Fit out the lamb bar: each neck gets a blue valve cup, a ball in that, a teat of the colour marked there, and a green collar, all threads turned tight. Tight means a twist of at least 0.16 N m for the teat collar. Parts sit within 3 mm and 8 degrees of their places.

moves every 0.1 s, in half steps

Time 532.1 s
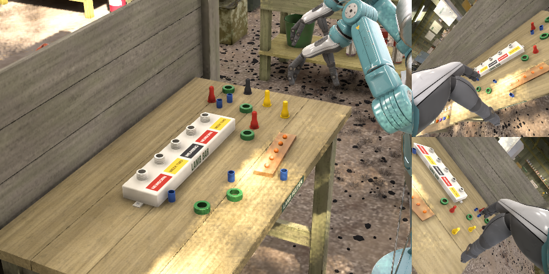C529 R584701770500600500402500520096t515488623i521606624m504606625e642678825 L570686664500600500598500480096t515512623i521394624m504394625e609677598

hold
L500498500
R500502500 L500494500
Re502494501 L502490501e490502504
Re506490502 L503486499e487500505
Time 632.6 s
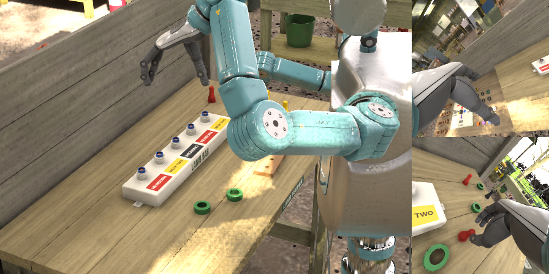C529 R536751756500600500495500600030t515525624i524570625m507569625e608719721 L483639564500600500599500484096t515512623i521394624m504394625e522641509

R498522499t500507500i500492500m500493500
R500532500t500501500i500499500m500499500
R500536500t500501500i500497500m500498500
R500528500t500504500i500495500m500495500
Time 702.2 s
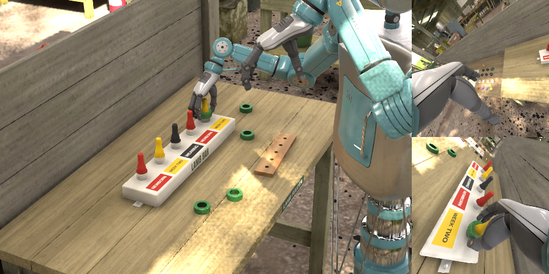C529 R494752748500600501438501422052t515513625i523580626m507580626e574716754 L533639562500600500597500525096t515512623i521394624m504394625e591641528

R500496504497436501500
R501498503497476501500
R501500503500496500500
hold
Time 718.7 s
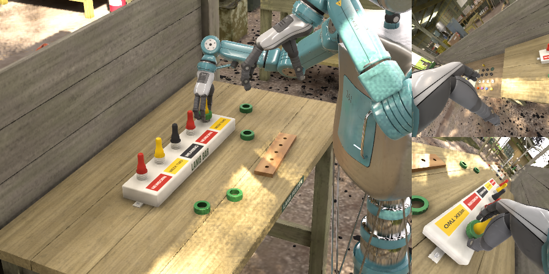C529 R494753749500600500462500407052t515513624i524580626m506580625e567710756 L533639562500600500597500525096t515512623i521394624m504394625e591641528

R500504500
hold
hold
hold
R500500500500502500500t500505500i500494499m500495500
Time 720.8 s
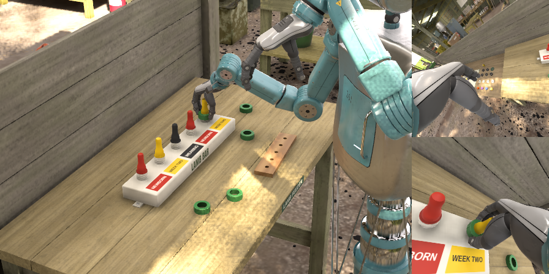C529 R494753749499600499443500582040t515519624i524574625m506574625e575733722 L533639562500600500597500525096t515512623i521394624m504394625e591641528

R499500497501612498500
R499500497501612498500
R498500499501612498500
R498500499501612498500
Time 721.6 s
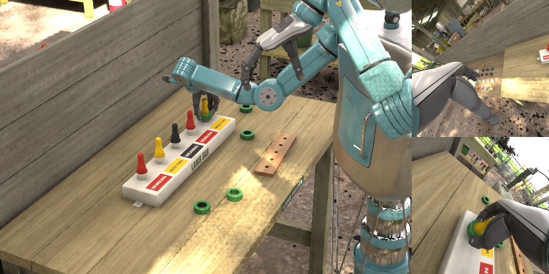C529 R494753749500600500567500574040t514519624i524574625m506574625e545716705 L533639562500600500597500525096t515512623i521394624m504394625e590641528

hold
R498500499501494498500t502510499i500495500m500496499
R498500499501488498500t501503500i500498500m500499500
R500500500500480500500t500499500i500501500m500501500
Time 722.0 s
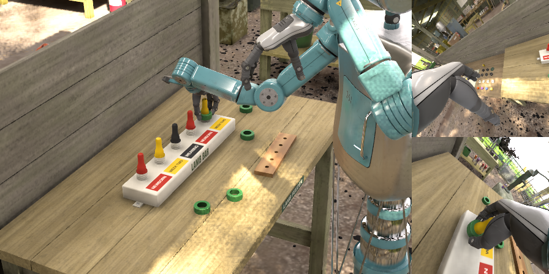C529 R494753749500600501564499577041t515518624i524574625m506574625e545717705 L533639562500600500597500525096t515512623i521394624m504394625e590641528

R500500500499468502500t499499500m500501500
R500500500500438500500t499498500i500502500m500502500
R500500500498406499500t499498500i500502500m500502500
R500502500500390500500t500496500i500504500m500504500e588558529
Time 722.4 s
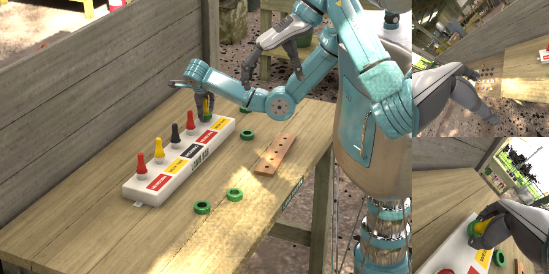C529 R494753749500600500534500594045t515516624i524576625m506576625e555725705 L533639562500600500597500525096t515512623i521394624m504394625e590641528

R500500500500388500500
R500500500500388500500e588536579
R500500500500388500500i500501500m500501500
R502500501500388500500i500501500e575508595
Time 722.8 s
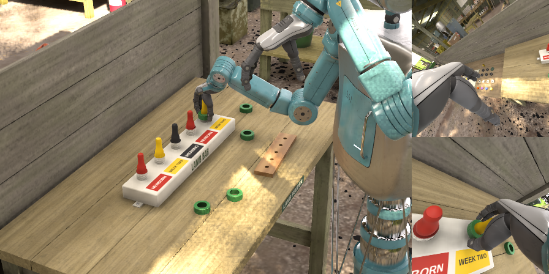C529 R494754749500600500445500583052t515513624i524579625m506580625e574734719 L533639562500600500597500525096t515512623i521394624m504394625e591641528

R500500500498388499500
R499500502498388499500
R498500504497388501500t500501500
R500500504497388501500
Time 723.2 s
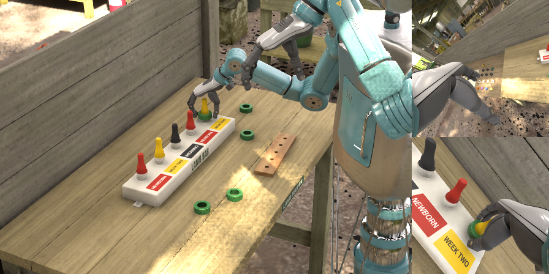C529 R494754748501600501403500525052t515513624i524580625m506580625e585730740 L533639562500600500597500525096t515512623i521394624m504394625e591641528

R500498504498390499500
R498498504498390499500e464446563
R498498504498388499500
R498498504498388499500
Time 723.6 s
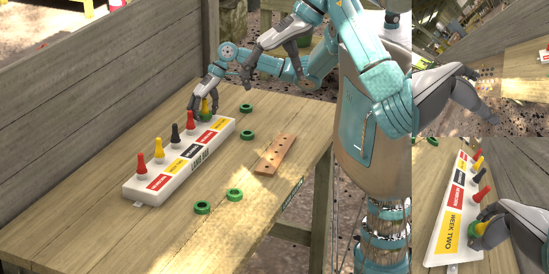C529 R494754748501600501423501437052t515513624i524580625m506580625e579718754 L533639562500600500597500525096t515512623i521394624m504394625e591641528

R498498504497396501500
R499498502497436501500
R499498502500476500500
hold
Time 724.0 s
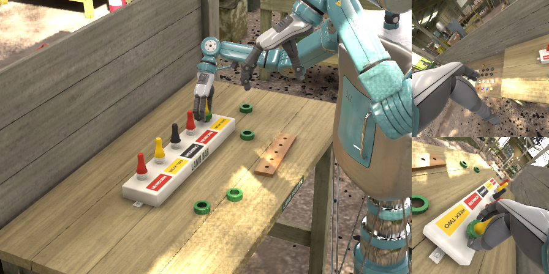C529 R494754748500600500462500407052t515513624i524580625m506580625e567710756 L533639562500600500597500525096t515512623i521394624m504394625e591641528

hold
R500500500500504500500t500503500i500497500m500497500
R500500500500506500500t500509500i500492500m500491500
R500500500500508500500t500503500i500499500m500499500
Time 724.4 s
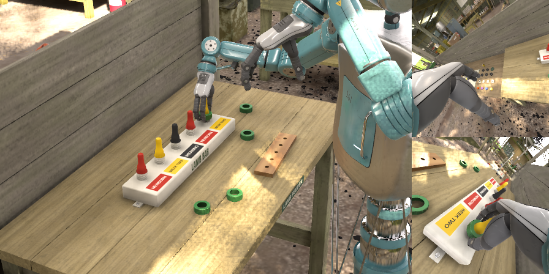C529 R494753749500600500461500408045t515516625i524577625m506577625e568710757 L533639562500600500597500525096t515512623i521394624m504394625e591641528

R500500500500508500500t501510499i499496500m500496499
R501500498500512500500t502517497i499493499m500493498
R501500498500522500500t502522495i499489498m500490497
R499500497500554500500i499491498e544532493
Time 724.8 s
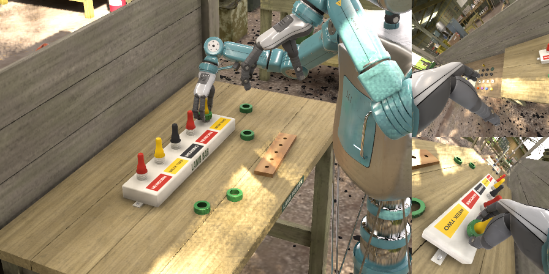C529 R494753749500600500454500411040t514519624i524575625m506575625e571712757 L533639562500600500597500525096t515512623i521394624m504394625e590641528

R499500497500586500500t503523494i499489498m500489497
R501500498499602502500e568552473
R501500498499606502500
R499500497500606500500e538550447
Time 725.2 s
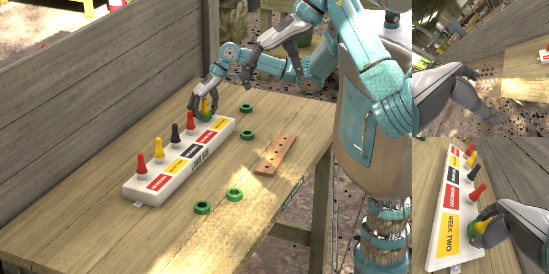C529 R494754749501600500407501464039t514520624i524574625m507574625e584722751 L533639562500600500597500525096t515512623i521394624m504394625e591641528

R499500497500606500500
R499500497499606502500
R498500499502606501500
R498500499500606500500
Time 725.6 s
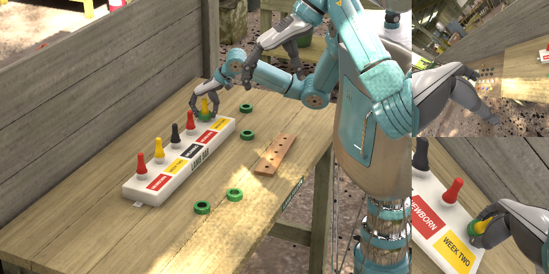C529 R494754749500600500408500539039t514520624i524574625m507574625e584731737 L533639562500600500597500525096t515512623i521394624m504394625e591641528

R498500499500606500500
R498500499502606501500
R498500499503606499500
R498500499501606498500
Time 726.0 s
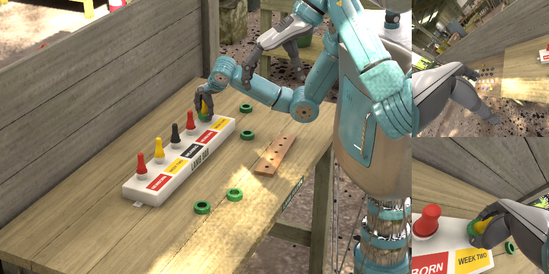C529 R494754749500600499462500593039t514519624i524574625m507573625e571733719 L533639562500600500597500525096t515512623i521394624m504394625e591641528

R498500499501606498500
R497498501500606500500
R498498499503598499500
R501498498503562499500t507524494m499490497
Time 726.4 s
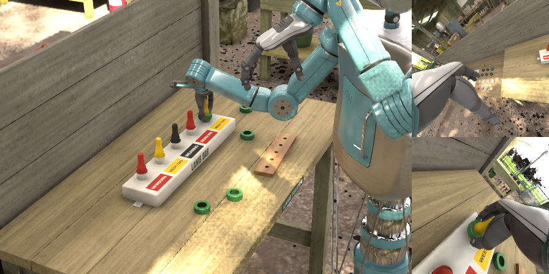C529 R493754749500600500536500593039t511520624i524573625m507574625e553724708 L533639562500600500597500525096t515512623i521394624m504394625e591641528

hold
R503498499
Rt510523495m498488497
Rt508517497i498493499m499491498
R502498501498498499500t503506499i499498499m500497499
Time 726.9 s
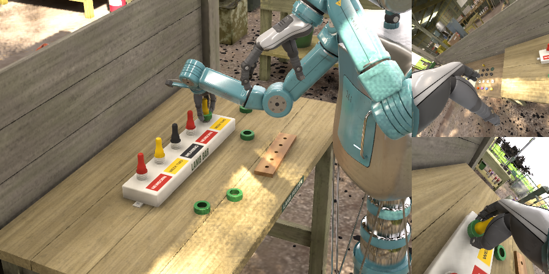C529 R493754749500600501545500589039t511520624i525573625m507575625e551722708 L533639562500600500597500525096t515512623i521394624m504394625e591641528

R502496501498492499500t499499500i500501500m501500500
R503496499500490500500t499499500i500501500m500501500
R503496499500484500500t499499500i500502500m500502500
R500498500500458500500t499499500i500502500m500503500
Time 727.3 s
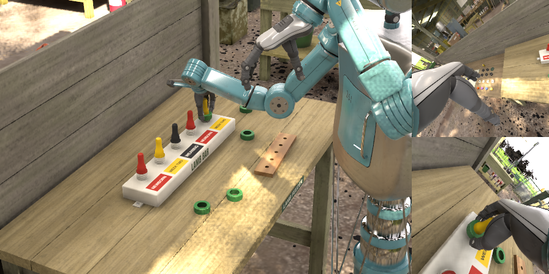C529 R494753748500600500538500593044t512517624i525575625m507577625e553723708 L533639562500600500597500525096t515512623i521394624m504394625e591641528

R499500502500432500500t500494500i500505500m500506500e555538528
R500500500500420500500t502489500i500510500m500510500
R500498500500424500500t503488500i499512500m499511500
R500488500500452500500t503492500m499507500
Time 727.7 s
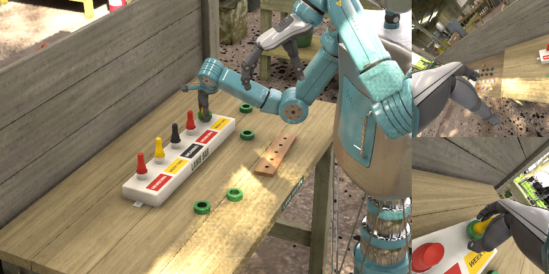C529 R494753749500600500485500599063t513508624i525585625m507586625e565731714 L533639562500600500597500525096t515512623i521394624m504394625e591641528

R501476498
R498454499500502500500
R501432503500510500500
R513430514500520500500
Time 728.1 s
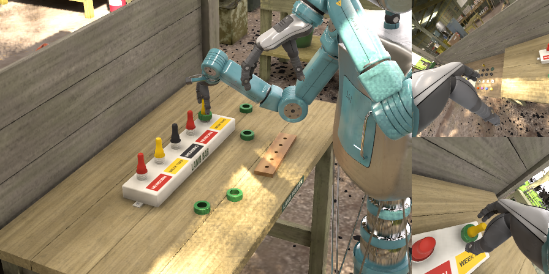C529 R494743749500600500480500598069t515504624i524589625m506589625e563729716 L533639562500600500597500525096t515512623i521394624m504394625e591641528

R528442531500528500500e472484495
R546480550500530500500e496498498
R558516564498532499500
R563536571500532500500
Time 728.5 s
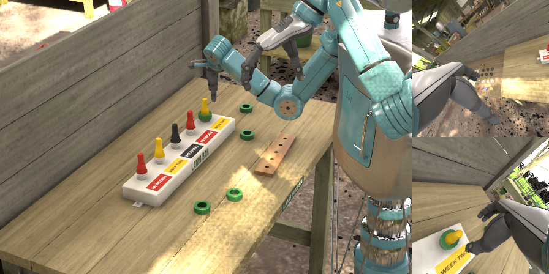C529 R503738758500600500502500600069t515504624i524589625m506589625e562729717 L533639562500600500597500525096t515512623i521394624m504394625e591641528

R565538571500532500500
R563540571500532500500e527512507
R562540570501532498500e518510499
R562542568501532498500e518508503
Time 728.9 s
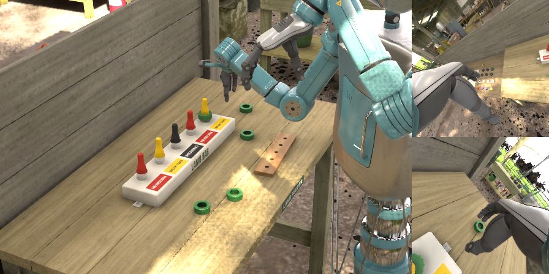C529 R517747774500600499526501597069t515504624i524589625m506589625e567731718 L533639562500600500597500525096t515512623i521394624m504394625e591641528

R562542568503530499500
R554544562502526501500
R544544549500520500500
R529536530500512500500
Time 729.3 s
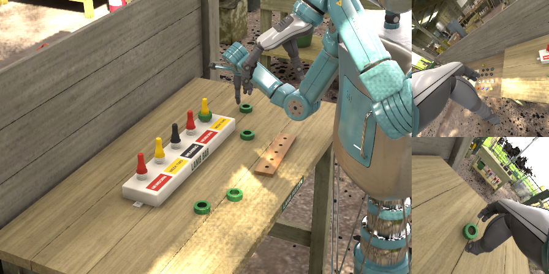C529 R529756787500600499544501590070t515504624i524589625m506589625e572732721 L533639562500600500597500525096t515512623i521394624m504394625e591641528

R513526514
R505514504
hold
hold
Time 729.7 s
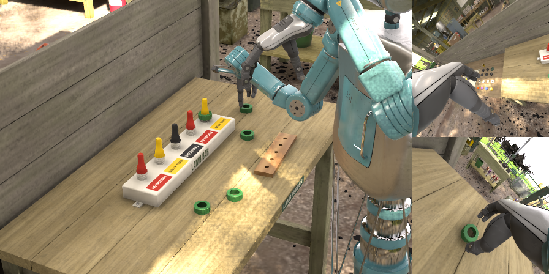C529 R530760788500600500546500589070t515504624i524589625m506589625e573733721 L533639562500600500597500525096t515512623i521394624m504394625e591641528

hold
R500500500
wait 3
R499510502t501507500i500494500m500494500
R499522502t501513500i500488500m500489500
R500530500t500513500i500487500m500488500
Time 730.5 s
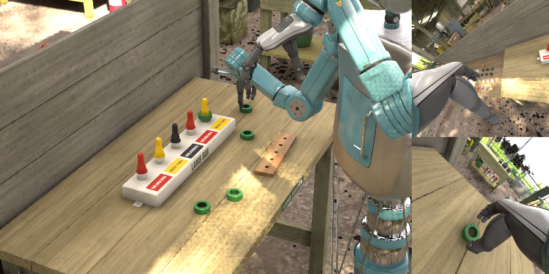C529 R530762789500600500546500589058t515510624i524583625m506584625e573733721 L533639562500600500597500525096t515512623i521394624m504394625e591641528

R500534500t500512500i500489500m500488500
R500526500t500502500i500499500m500499500
R500516500t500506499i500498500m500497499
Rt501511498i499496499m500496498
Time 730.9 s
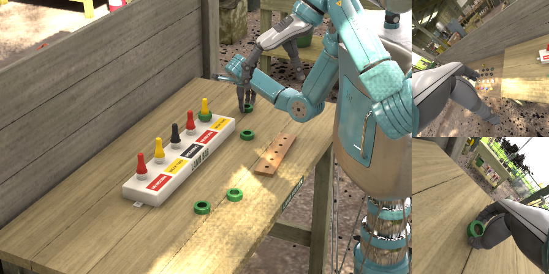C529 R530767789500600500546500589043t515518624i524576625m506577625e574734720 L533639562500600500597500525096t515512623i521394624m504394625e591641528

Rm500494498
Rt501511498i499493499m500493498
Rt500511498m500493499
hold
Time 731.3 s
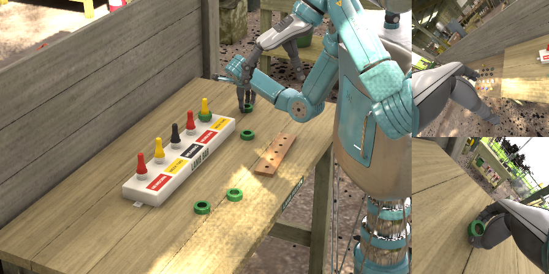C529 R530767789500600500546500589040t516520624i524574625m506575625e574734720 L533639562500600500597500525096t515512623i521394624m504394625e591641528

hold
R500488500
R499470497500498500500
R495444496500490500500
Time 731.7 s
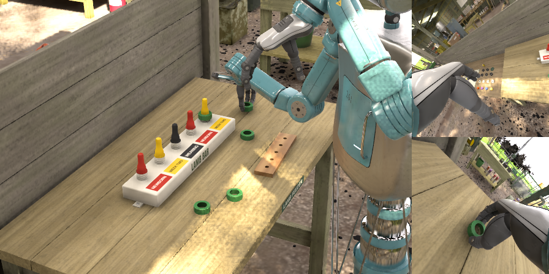C529 R530765788500600500545500589040t515520624i524574625m506575625e574733720 L533639562500600500597500525096t515512623i521394624m504394625e591641528

R493424491501482498500
R486416481500472500500
R478420471500466500500e485496494
R468432458500462500500e480496485
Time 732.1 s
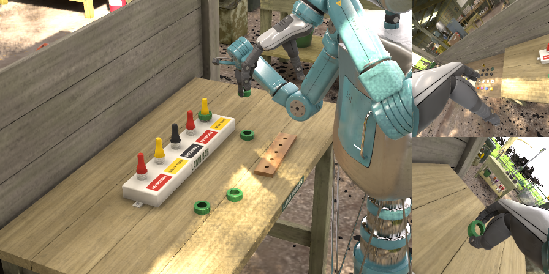C529 R527748785500600500527500596040t515520624i524574625m506575625e572733721 L533639562500600500597500525096t515512623i521394624m504394625e591641528

R460446446500462500500
R452460438500462500500
R449470435500462500500
R447478430498462499500
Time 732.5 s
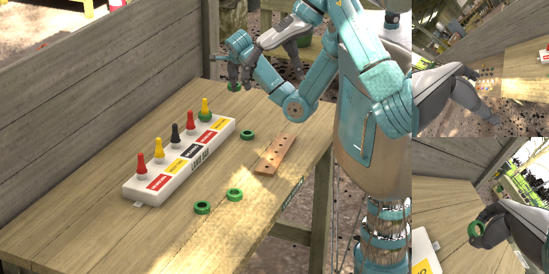C529 R517738772500600501499499600040t515520624i524574625m506575625e569732717 L533639562500600500597500525096t515512623i521394624m504394625e590641528

R447478430498462499500e489496489
R447478432500462500500e491494501
R448478432500462500500e488494497
R449480430498462499500
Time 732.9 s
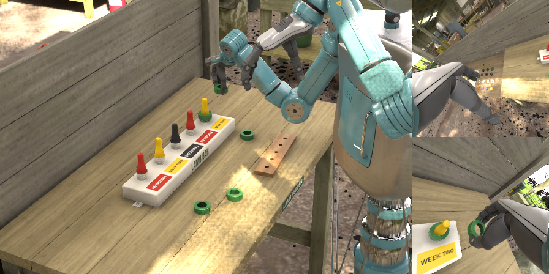C529 R506734757500600501471499596040t515520624i524574625m506575625e567731716 L533639562500600500597500525096t515512623i521394624m504394625e591641528

R447480430497462501500
R447480432499462502500
R447478432500462500500
R447480430500462500500
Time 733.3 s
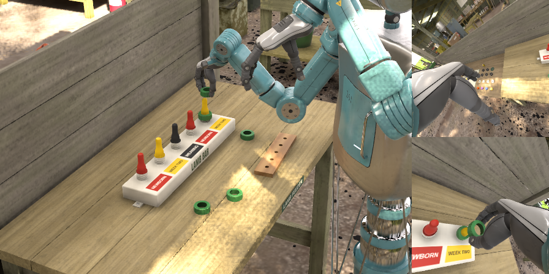C529 R496730744500600500448500585040t515520624i524574625m506575625e561729712 L533639562500600500597500525096t515512623i521394624m504394625e591641528

R447486430500462500500
R449504435499468502500
R455522442497478501500
R474532463498488499500
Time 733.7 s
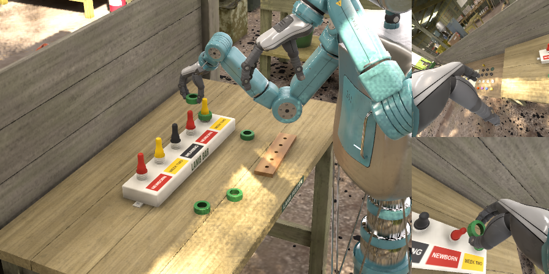C529 R484730728500600500427500568040t515520624i524574625m506575625e558727708 L533639562500600500597500525096t515512623i521394624m504394625e591641528

R490530487500492500500e514510504
R498518499499480502500e519510536
R501506503499462502500e518508554
R501500503500438500500
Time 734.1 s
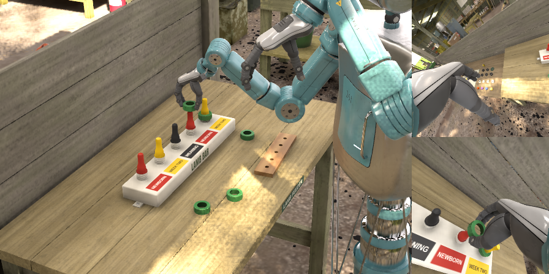C529 R482734726500600500420500559040t515520624i524574625m506575625e561728713 L533639562500600500597500525096t515512623i521394624m504394625e591641528

R500500500500418500500e520498571
R500500500498410499500
R501500503498408499500
R501500503497408501500
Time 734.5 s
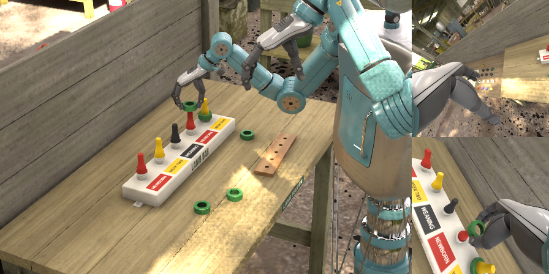C529 R482734726501600500400501495040t515520624i524574625m506575625e564727728 L533639562500600500597500525096t515512623i521394624m504394625e591641528

R500498500499410502500
R500498500500410500500
R500500500498408499500e465458537
R500500500498408499500
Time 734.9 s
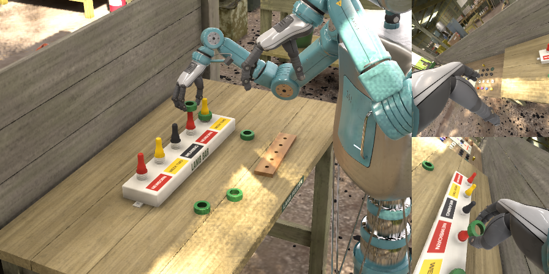C529 R482734726500600501420501440040t515520624i524574625m506575625e559719738 L533639562500600500597500525096t515512623i521394624m504394625e591641528

R500498500500416500500
R499498502499448502500
R500500500499480502500
hold
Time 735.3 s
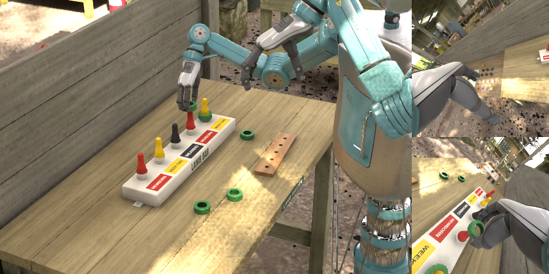C529 R482734726500600500458500409040t515520624i524574625m506575625e553712741 L533639562500600500597500525096t515512623i521394624m504394625e591641528

hold
R500512500
R501528498
R503548499
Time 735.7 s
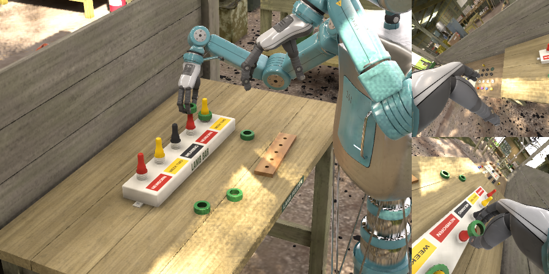C529 R482736726500600500458500409040t515520624i524574625m506575625e554713741 L533639562500600500597500525096t515512623i521394624m504394625e591641528

R500562500
R500562500
R500554500
R500536500
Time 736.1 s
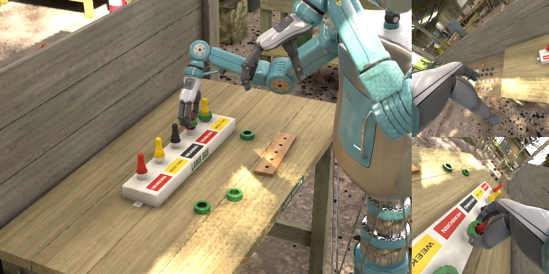C529 R483748726500600500458500409040t515520624i524574625m506575625e557717740 L533639562500600500597500525096t515512623i521394624m504394625e591641528

R500520500
R500510500
R500504500
Rt499513498i500495499
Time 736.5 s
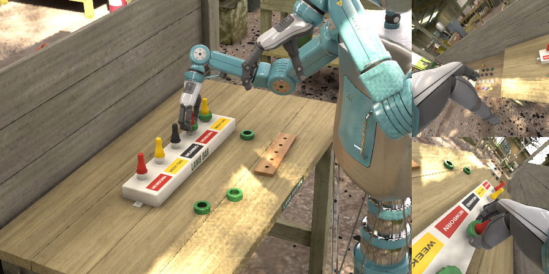C529 R483751726499600500458500409040t515519624i524573625m506574625e558717739 L533639562500600500597500525096t515512623i521394624m504394625e591641528

hold
hold
R497504501501504498500
R497504501501514498500
R497504501500550500500
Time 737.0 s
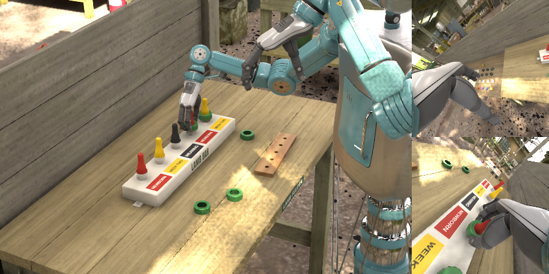C529 R483751726500600500454500411040t515519624i524573625m507574625e558718739 L533639562500600500597500525096t515512623i521394624m504394625e591641528

R497504501500586500500
R497504501500604500500
R497504501500610500500e550550445
R499504502500610500500
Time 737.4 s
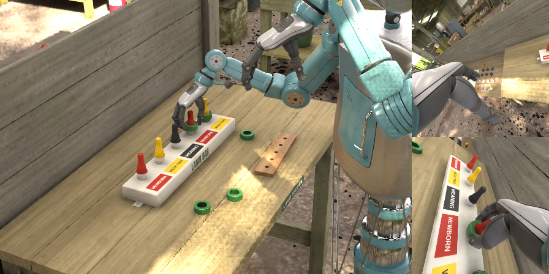C529 R482751726500600500408501461040t514519624i524573625m507574625e569728732 L533639562500600500597500525096t515512623i521394624m504394625e591641528

R499504502500610500500
R499502502500610500500
R499502502500610500500t501513498e491508444
R499502502500610500500e478494475
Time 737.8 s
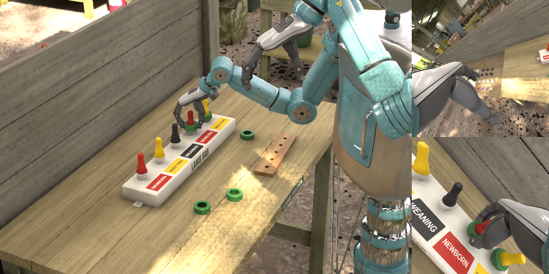C529 R482751726501600499405501530040t514519624i524573625m507575625e570733718 L533639562500600500597500525096t515512623i521394624m504394625e591641528

R501502503502610501500e461486475
R501502503502610501500e447478466
R501502503500610500500
R501502503500608500500
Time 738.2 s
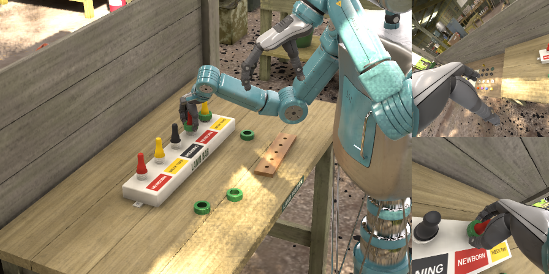C529 R482752726500600499465501594040t515519624i524573625m507575625e560728710 L533639562500600500597500525096t515512623i521394624m504394625e591641528

R502502501501608498500
R501502503501608498500
R501502503500600500500t502513498e427426458
R503500499502562501500
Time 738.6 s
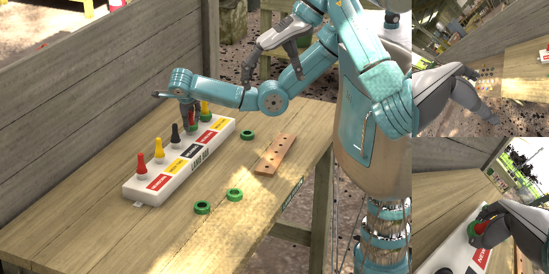C529 R482752727500600499533501594040t515519624i524573625m507574625e544714699 L533639562500600500597500525096t515512623i521394624m504394625e591641528

R501500498503522499500
hold
hold
R502502501500494500500t500510498i499497499m499496499
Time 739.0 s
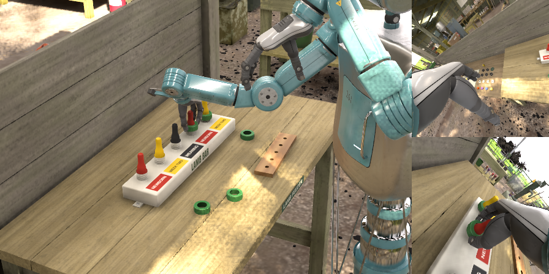C529 R482751726500600501550499586040t516519624i524573625m507574625e541712698 L533639562500600500597500525096t515512623i521394624m504394625e591641528

R502502501500488500500t500503500i500499500m500499500
R501500498500480500500t500499500i500501500m500501500
R500502500500468500500t499499500i500501500
R500502500500436500500t499498500i500502500m500502500
